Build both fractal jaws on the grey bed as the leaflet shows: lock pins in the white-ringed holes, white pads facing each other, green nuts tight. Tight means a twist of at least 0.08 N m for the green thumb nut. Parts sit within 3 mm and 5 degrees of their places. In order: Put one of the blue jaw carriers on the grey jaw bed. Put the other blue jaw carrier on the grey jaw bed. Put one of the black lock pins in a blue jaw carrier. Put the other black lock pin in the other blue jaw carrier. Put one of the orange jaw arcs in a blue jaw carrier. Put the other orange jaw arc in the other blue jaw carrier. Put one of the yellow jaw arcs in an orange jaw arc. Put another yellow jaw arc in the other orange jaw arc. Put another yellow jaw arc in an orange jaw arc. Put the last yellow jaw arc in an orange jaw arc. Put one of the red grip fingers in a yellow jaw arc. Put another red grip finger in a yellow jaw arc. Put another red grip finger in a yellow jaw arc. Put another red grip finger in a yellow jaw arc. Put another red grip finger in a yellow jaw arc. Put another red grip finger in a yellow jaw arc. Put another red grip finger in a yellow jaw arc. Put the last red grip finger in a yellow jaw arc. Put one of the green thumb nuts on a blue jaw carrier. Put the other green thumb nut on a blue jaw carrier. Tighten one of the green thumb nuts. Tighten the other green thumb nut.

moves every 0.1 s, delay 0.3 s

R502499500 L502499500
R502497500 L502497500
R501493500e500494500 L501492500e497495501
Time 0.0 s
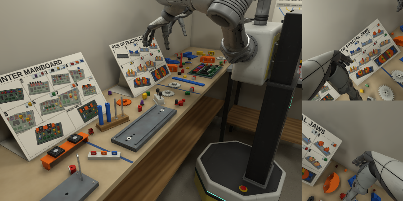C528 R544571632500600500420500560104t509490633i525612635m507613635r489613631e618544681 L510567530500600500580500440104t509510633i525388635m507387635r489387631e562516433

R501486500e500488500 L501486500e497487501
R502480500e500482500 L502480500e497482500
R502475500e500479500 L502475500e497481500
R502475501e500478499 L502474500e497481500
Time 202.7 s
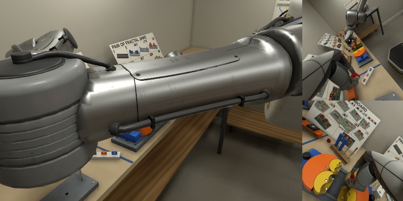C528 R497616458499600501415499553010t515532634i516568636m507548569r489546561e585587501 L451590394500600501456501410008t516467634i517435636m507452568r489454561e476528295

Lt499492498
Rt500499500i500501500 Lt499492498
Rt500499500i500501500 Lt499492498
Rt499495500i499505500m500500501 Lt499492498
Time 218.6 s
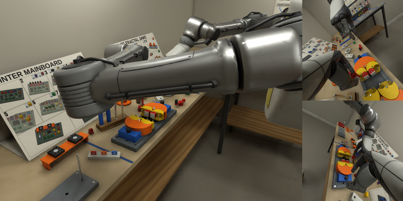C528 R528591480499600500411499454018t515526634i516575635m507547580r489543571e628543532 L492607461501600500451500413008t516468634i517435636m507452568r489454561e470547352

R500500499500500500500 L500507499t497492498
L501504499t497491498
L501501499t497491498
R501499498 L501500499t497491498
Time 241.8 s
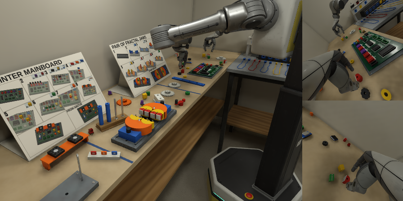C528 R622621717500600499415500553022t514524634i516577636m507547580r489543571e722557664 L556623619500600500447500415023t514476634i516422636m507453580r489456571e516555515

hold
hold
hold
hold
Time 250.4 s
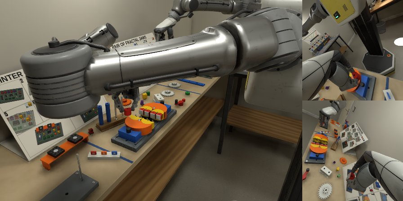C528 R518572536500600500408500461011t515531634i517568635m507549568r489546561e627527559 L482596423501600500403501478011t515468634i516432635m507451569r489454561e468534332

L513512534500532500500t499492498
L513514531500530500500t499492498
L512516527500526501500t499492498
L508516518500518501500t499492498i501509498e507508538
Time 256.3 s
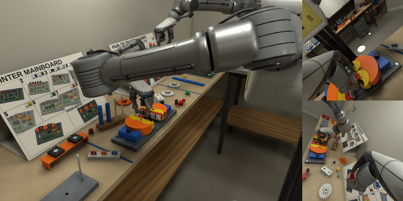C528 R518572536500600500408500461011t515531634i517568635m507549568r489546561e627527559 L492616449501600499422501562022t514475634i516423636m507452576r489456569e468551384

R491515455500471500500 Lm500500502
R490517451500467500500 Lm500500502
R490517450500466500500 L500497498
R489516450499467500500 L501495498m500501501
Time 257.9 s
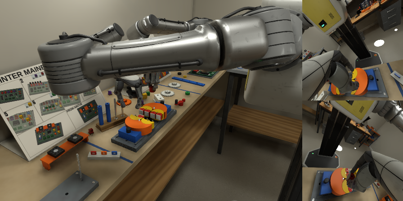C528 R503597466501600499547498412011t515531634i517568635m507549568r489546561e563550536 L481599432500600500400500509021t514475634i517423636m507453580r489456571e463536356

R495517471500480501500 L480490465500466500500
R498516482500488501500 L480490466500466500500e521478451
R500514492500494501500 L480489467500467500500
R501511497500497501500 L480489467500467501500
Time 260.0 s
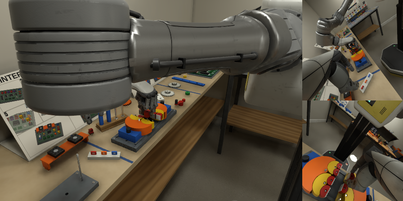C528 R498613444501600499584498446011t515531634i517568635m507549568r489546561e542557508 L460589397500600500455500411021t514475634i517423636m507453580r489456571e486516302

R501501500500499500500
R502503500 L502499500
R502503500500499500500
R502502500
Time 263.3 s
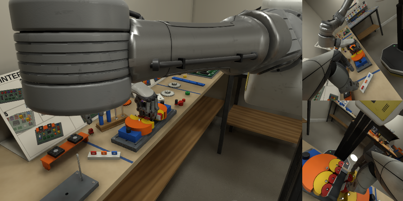C528 R498616445501600499584499446022t514524634i517577635m507547578r489543570e542559507 L460589397500600500455500411021t514475634i517423636m507453580r489456571e485516302

R509470514500510500500
R515475527500520500500
R520483537499528500500
R523489543499532500500
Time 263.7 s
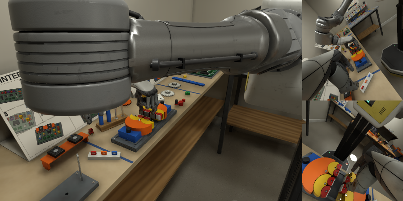C528 R498609446501600500582499443021t514524634i516577635m507547580r489543571e542555510 L460589397500600500455500411021t514475634i517423636m507453580r489456571e485516302

R524491543500533499500
R523492542500533499500e555497544
R523492542499533500500e558495540
R523492542499533500500e561494535
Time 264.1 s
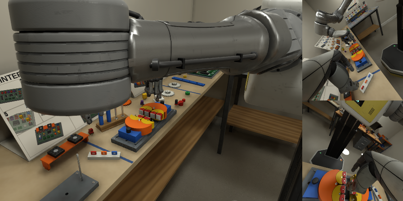C528 R505601459500600499557500418021t514525634i516577635m507547580r489544571e557554529 L460589397500600500455500411021t514475634i517423636m507453580r489456571e485516302

R524493543500533500500
R523493543500532500500
R523492542500532500500
R523492542500532500500
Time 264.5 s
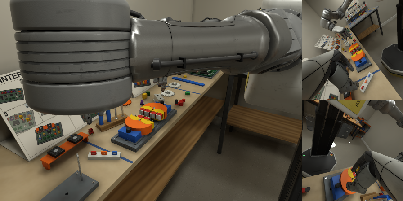C528 R514598477500600499512499401021t514525634i516577635m507547580r489544571e582552547 L460589397500600500455500411021t514475634i517423636m507453580r489456571e486516302

R523492542500533500500
R523492542500533500500
R523492542500532500500
R523493542500532500500
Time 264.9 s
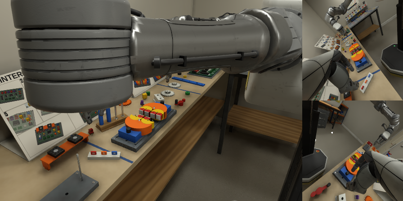C528 R523595495500600500465500406021t514525634i516577635m507547580r489544571e609547556 L460589397500600500455500411021t514475634i517423636m507453580r489456571e485516302

R522493541500532500500
R519493535501528500500
R515494528501522500500
R509497516500513500500
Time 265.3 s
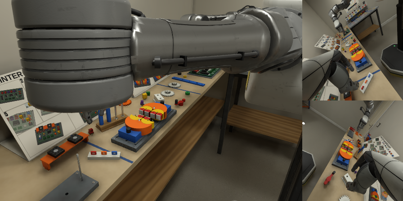C528 R532592513500600499426499433021t514525634i516577635m507547580r489544571e633537558 L460589397500600500455500411021t514475634i517423636m507453580r489456571e485516302

R504499506
hold
hold
B500500499
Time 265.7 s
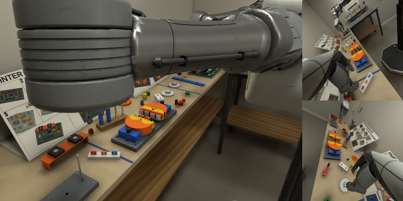C528 R538589525500600500408499460021t514525634i516577635m507547580r489544571e646530556 L460589397500600500455500411021t514475634i517423636m507453580r489456571e485516302

B502495492
B506487480
B510477465
B512468451
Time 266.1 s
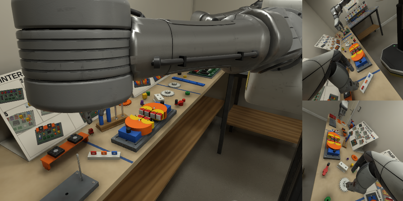C528 R538589525500600500408500461021t514525634i516577635m507547580r489544571e647530555 L460589397500600500455500411021t514475634i517423636m507453580r489456571e485516302

B515460440
R503500501500500500500 B517455432
B518452426
B517451424
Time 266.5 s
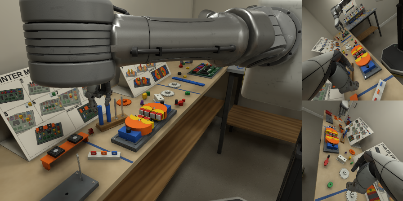C528 R552589540500600500405500469021t514525634i516577635m507547580r489544571e663530560 L461590420501600500447500415021t514475634i517423636m507453580r489456571e478516323

B517452426
B516455431
B515460438
B513468450
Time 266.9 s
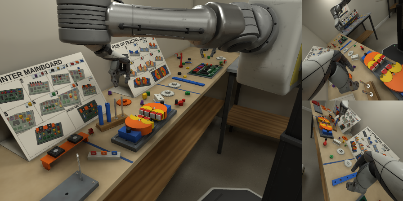C528 R587590569500600500401500490021t514525634i516577635m507547580r489544571e699530566 L474590471500600500430500428021t514475634i517423636m507453580r489456571e470516372

B510477463
B506486478
B503494489
B506495488
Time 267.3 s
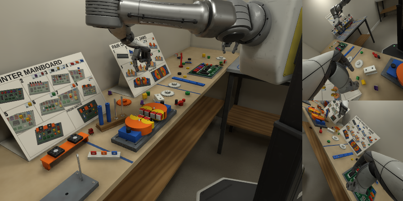C528 R622590588500600500400500508021t514525634i516577635m507547580r489544571e732530565 L493589512500600499419499442021t514475634i517423636m507453580r489456571e471516415

B513490476
B522483461
B528478448
B534473437
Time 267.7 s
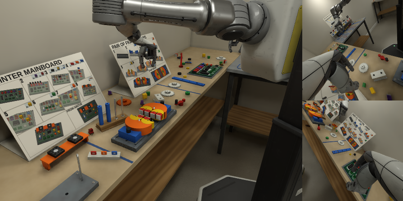C528 R631589591500600500401500513021t514525634i516577635m507547580r489544571e740530563 L499589521500600500416500446021t514475634i517423636m507453580r489456571e472515427

B537469430
B539467426
B539467425
B538469427
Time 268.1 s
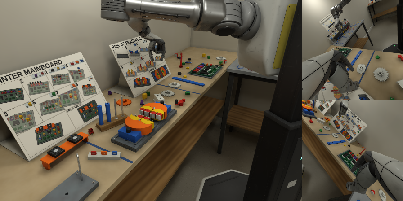C528 R654590604500600500404500527021t514525634i516577635m507547580r489544571e758530560 L513590554500600500409500459021t514475634i517423636m507453580r489456571e473516464

B535471433
B531475442
B525480454
R499498497 B518486467
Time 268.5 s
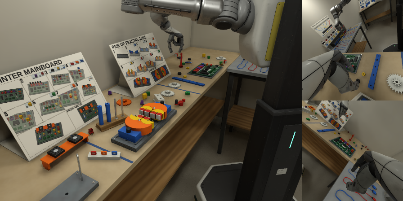C528 R692590615500600500412500547021t514525634i516577635m507547580r489544571e784530550 L544589597500600500402500479021t514475634i517423636m507453580r489456571e485516517

B509493483
hold
hold
hold
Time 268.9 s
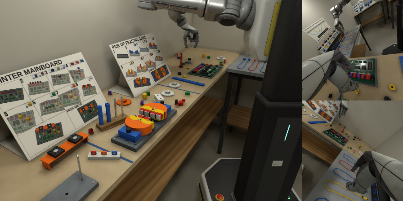C528 R719590618500600500419500559021t514525634i516577635m507547580r489544571e800530541 L569589621499600499400499493021t514475634i517423636m507453580r489456571e499515549

hold
hold
hold
hold
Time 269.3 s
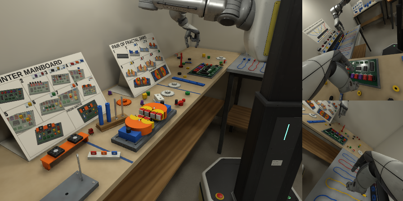C528 R719589617500600500420500559021t514525634i516577635m507547580r489544571e801530540 L569589621500600500400500494021t514475634i517423636m507453580r489456571e500515552

hold
hold
hold
L518504511500496500500t500501500
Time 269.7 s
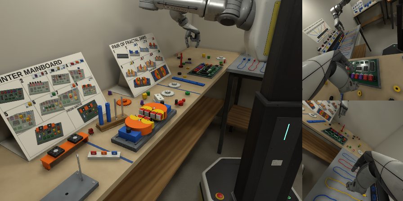C528 R720590618500600500419500559021t514525634i516577635m507547580r489544571e801530540 L570589622500600500400500494021t514475634i517423636m507453580r489456571e500516552

L535509522500493500500
L545512529500491500500
L547512531501490500500
L548511530501490500500
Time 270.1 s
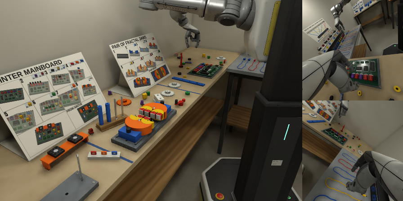C528 R719589618500600500419500559021t514525634i516577635m507547580r489544571e800530540 L572590623500600500400500492021t514476634i517423636m507453580r489456571e501517554

L549511530501490500500e526520540
L549512530502490500500e529519539
L548512531502490500500e532519538
L548512531502489499500e534520536
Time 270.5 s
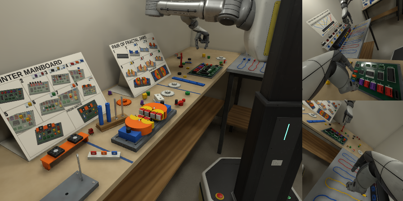C528 R720590618500600500419500559021t514525634i516577635m507547580r489544571e800530540 L591595636500600498402499479022t514476634i517423636m507453580r489456571e508526570

L548512531502489499500
L548511531502490500500
L548512531501490500500
L548512531502490500500
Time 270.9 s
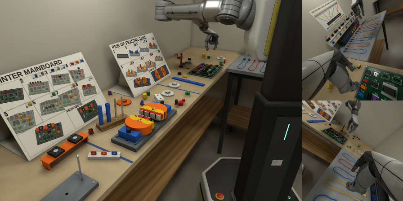C528 R720590618500600500419500559021t514525634i516577635m507547580r489544571e801530540 L611601649500600498406499465022t514476634i517423636m507453580r489456571e521534586

L547513530502490499500
L541519526502491499500
L532525520502493500500
L519526512502495500500
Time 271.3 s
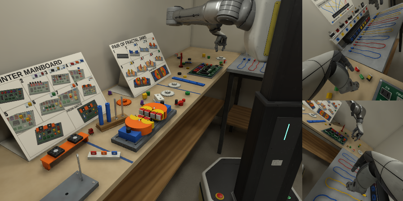C528 R720589618500600500419500559021t514525634i516577635m507547580r489544571e801530540 L628606661500600498412499453022t514476634i517423636m507453580r489456571e539542599

L508522505
L502517501
L500512500
L499508499
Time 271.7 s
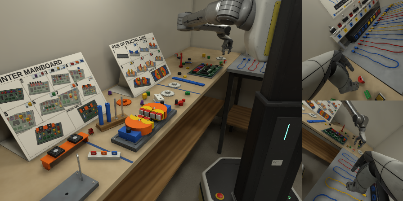C528 R720590618500600500419500559021t514525634i516577635m507547580r489544571e801530540 L645616671500600499418499443022t514476634i517423636m507453580r489456571e554551605

L499505499
L499503499
L499502499
hold
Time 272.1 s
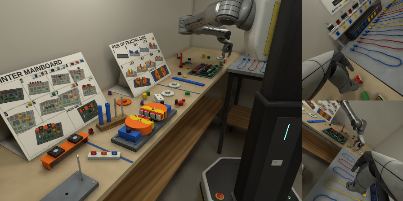C528 R720589618500600500419500559021t514525634i516577635m507547580r489544571e801530540 L646622672500600500418500443022t514476634i517423636m507453580r489456571e556555604

hold
hold
hold
hold
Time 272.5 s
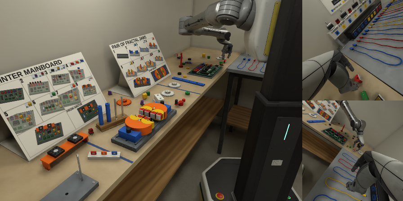C528 R720590618500600500419500559021t514525634i516577635m507547580r489544571e801530540 L646623672500600500418500443022t514476634i517423636m507453580r489456571e556556604

L497499499
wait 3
L499505498500498500500
L498512498500497500500
L498514498
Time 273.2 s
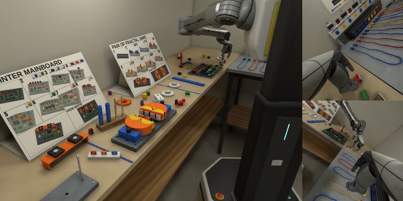C528 R720590618500600500419500559021t514525634i516577635m507547580r489544571e801530540 L645623672500600500418500443022t514476634i517423636m507453580r489456571e556556604

L498512499500499500500t500499500i500503499e505504500
L499507499t501496500i500506499
L500503499i500505500
Lt501496500
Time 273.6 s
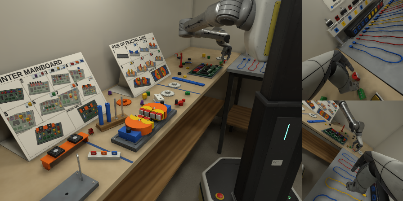C528 R720590618500600500419500559021t514525634i516577635m507547580r489544571e801530540 L645628672500600500420500441022t514476634i517423636m507453580r489456571e556559603

Lt501497500i500504500
Lt501497500i500505500
Lt501497500i500505500
Lt500497500i500505500
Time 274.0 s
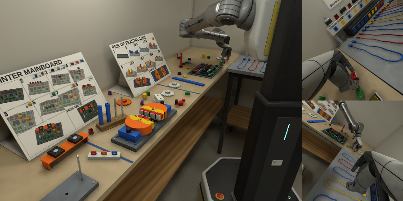C528 R720590618500600500419500559021t514525634i516577635m507547580r489544571e801530540 L645629672500600500420500440015t515472634i517428636m507453580r489456571e557559603

Lt500498500i500503499
Lt500494499i501507498m500500498r500500497
Lt500493498m500500496
L499497499t501491498i501508498r500500497
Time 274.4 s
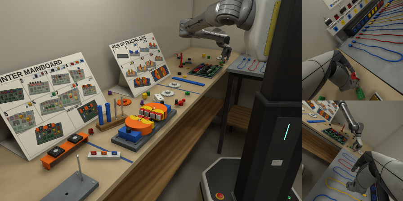C528 R720590618500600500419500559021t514525634i516577635m507547580r489544571e801530540 L645629672500600500420500440011t515470634i517432636m507453580r489456571e557559603

L499491499t501491498m500500497r500500497
L499476499t501492498m500500497r500500497
L498462498t500492498m500500497r500500497
L494454495t500492498m500500497r500499497
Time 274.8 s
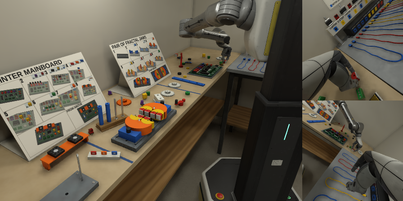C528 R720590618500600500419500559021t514525634i516577635m507547580r489544571e801530540 L645629672500600500420500440010t515469634i517433635m507453576r489456568e557559603

L489455489t500492499m500500497r500499497
L477464479
L464474468499501500500t500492498m500499497r500499498
L457482462e453482476
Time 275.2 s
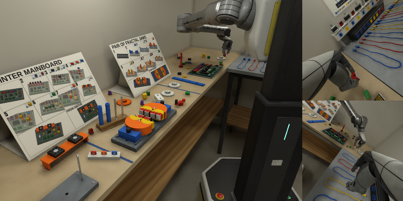C528 R720590618500600500419500559021t514525634i516577635m507547580r489544571e801530540 L644613671500600501420500440010t515469634i517433636m507453572r489456564e553552604

L455486460499501500500
L455487459499502500500
L455487459
L455488459
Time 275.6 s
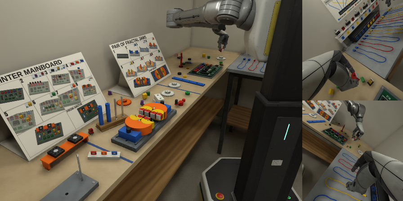C528 R720590618500600500419500559021t514525634i516577635m507547580r489544571e801530540 L629603658500600501419501441011t515469634i517433636m507452569r489454562e536544597

L455488459499501500500t500492498r500499499
L455487459499502501500t500492498
L456487459t500492498
L456487459t500492498
